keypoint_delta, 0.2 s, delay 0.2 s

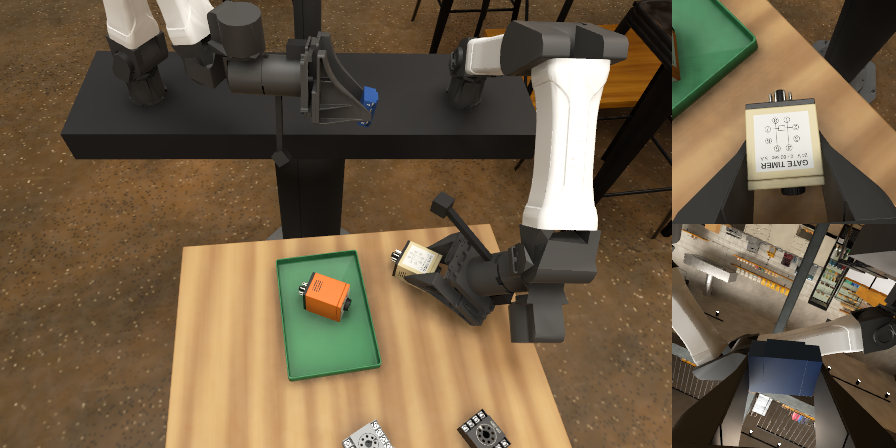R 56 477 553, 100 -2 -7, 7 28 96, 51. L 146 635 376, -51 81 30, 48 -3 88, 49. Camera 658, 2 81 58, 100 -3 0

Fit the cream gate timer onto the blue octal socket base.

R500500500501503509499497490 L519448525482501478497495493
